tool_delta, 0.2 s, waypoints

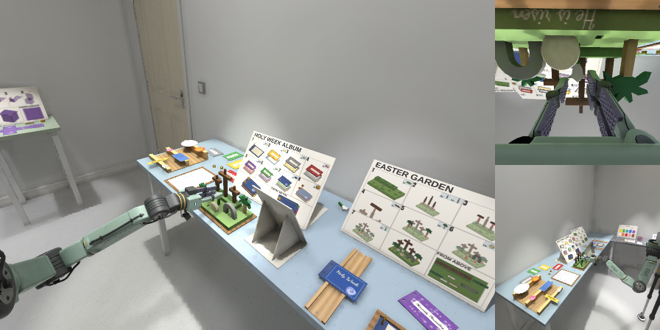R -121 553 805, 72 20 66, -68 1 73, 32. Base. Camera 1439, 1 46 89, 100 -2 0

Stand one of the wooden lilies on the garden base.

R503500501500500500468 B500500500
